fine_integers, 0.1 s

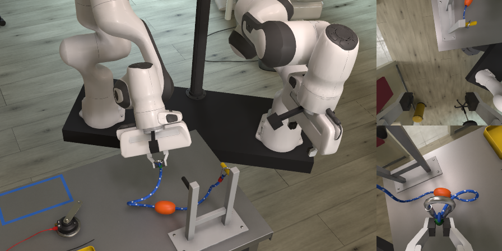R 554 -41 150, 51 29 -81, 25 -95 -18, 11. L 628 311 384, 2 -7 -100, -89 -45 1, 80. Camera 1497 105 1170, -74 -6 -67, -13 99 6
55449,-4140,15039,-27594,-2739,-8196,1055,62775,31121,38401,26326,-16153,875,8000

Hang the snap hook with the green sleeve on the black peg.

57138,-1751,15627,-27162,-6741,-8801,0,62762,31128,38400,26321,-16150,871,8000
